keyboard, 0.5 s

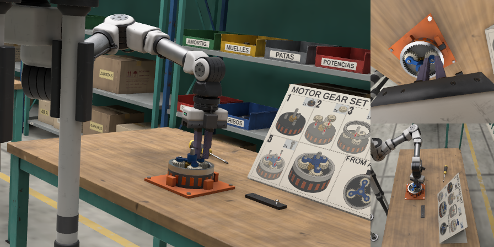R 76 383 1584, 0 100 -1, 92 0 38, 14. Base. Camera 464, 2 19 98, 100 -9 0

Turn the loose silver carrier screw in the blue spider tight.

> a1 e41 l1 x14
